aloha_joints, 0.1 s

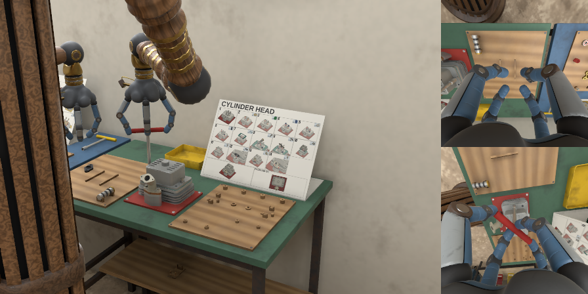R joints -27 40 -52 73 30 -99 109, 462 325 226, 0 0 -100, 84 -54 0, 103, tips 0 -61 178, 15 0 178, 0 61 178, -13 0 178. L joints -49 -49 60 121 40 -91 -23, 313 530 190, 0 0 -100, -91 42 0, 42, tips 0 31 179, 31 0 179, 0 -30 179, -31 0 179. Torso joints 663. Base. Camera -438 -1083 807, 61 70 -36, 75 -66 0
[-0.861, -0.854, 1.043, 2.109, 0.707, -1.580, -0.410, 0.21, 0.000, 0.031, 0.179, 0.031, 0.000, 0.179, 0.000, -0.030, 0.179, -0.031, 0.000, 0.179, -0.467, 0.693, -0.902, 1.269, 0.527, -1.721, 1.902, 0.53, 0.000, -0.061, 0.178, 0.015, 0.000, 0.178, 0.000, 0.061, 0.178, -0.013, 0.000, 0.178, 0.663, 0.000, 0.000, 0.000]

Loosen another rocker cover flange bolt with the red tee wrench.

[-0.861, -0.855, 1.043, 2.110, 0.707, -1.581, -0.410, 0.22, 0.000, 0.031, 0.179, 0.031, -0.001, 0.179, 0.000, -0.030, 0.179, -0.031, 0.000, 0.179, -0.427, 0.727, -0.990, 1.273, 0.594, -1.699, 1.505, 0.45, 0.001, -0.031, 0.169, -0.023, -0.001, 0.148, 0.002, 0.020, 0.165, 0.019, -0.001, 0.154, 0.662, 0.000, 0.000, 0.000]
